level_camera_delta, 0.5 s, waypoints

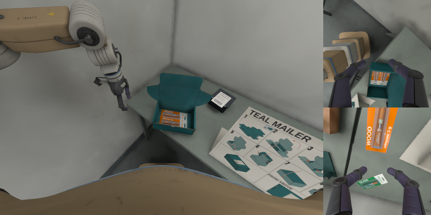R 773 510 -21, 8 97 22, -96 2 27, 48, tips 0 -32 146, 0 32 146. L -164 402 311, 3 100 0, 0 0 100, 53, tips 0 35 146, 0 -34 146. Base. Head 0 55. Camera 607, 0 82 57, 100 0 0

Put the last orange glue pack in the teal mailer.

R484519412502518501501t500499500i500501500 L500500500500500501501t500501500i500500500 B500500500 E502500
